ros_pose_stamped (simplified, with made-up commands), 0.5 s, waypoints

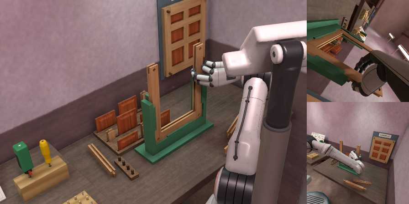R 481 -552 324, 97 -24 -9, 25 97 0, 37, tips 18 37 176, 34 95 178, 8 94 178, -14 61 79, -31 59 72. Base. Camera -205 745 1133, 49 -67 -55, -83 -56 -5
pose: {position: {x: 0.4813, y: -0.5519, z: 0.3237}, orientation: {x: 0.093, y: 0.733, z: -0.082, w: 0.668}}
gripper: {position: 0.0366}
thumb: {thumb_x: 0.0180, thumb_y: 0.0365, thumb_z: 0.1761}
index: {index_x: 0.0338, index_y: 0.0949, index_z: 0.1779}
middle: {middle_x: 0.0079, middle_y: 0.0939, middle_z: 0.1782}
ring: {ring_x: -0.0143, ring_y: 0.0606, ring_z: 0.0792}
little: {little_x: -0.0313, little_y: 0.0595, little_z: 0.0721}
base: {forward: 0.0000, left: 0.0000, turn_left: 0.000}

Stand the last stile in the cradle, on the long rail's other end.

pose: {position: {x: 0.4806, y: -0.5513, z: 0.3281}, orientation: {x: 0.092, y: 0.734, z: -0.082, w: 0.667}}
gripper: {position: 0.0552}
thumb: {thumb_x: 0.0207, thumb_y: 0.0281, thumb_z: 0.1760}
index: {index_x: 0.0336, index_y: 0.1046, index_z: 0.1780}
middle: {middle_x: 0.0085, middle_y: 0.1042, middle_z: 0.1783}
ring: {ring_x: -0.0142, ring_y: 0.0580, ring_z: 0.0871}
little: {little_x: -0.0307, little_y: 0.0567, little_z: 0.0785}
